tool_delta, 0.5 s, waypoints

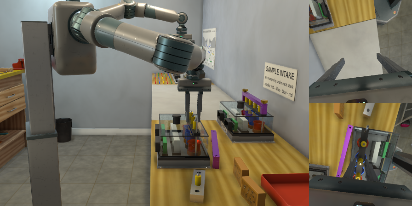R 159 332 1168, 0 100 0, -100 0 0, 32. L 168 156 1890, 0 100 0, -100 0 6, 128. Base. Camera 483, 0 22 98, 100 0 0

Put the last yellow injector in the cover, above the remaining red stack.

R505500466500500500504 L500500500500500500500 B500500500
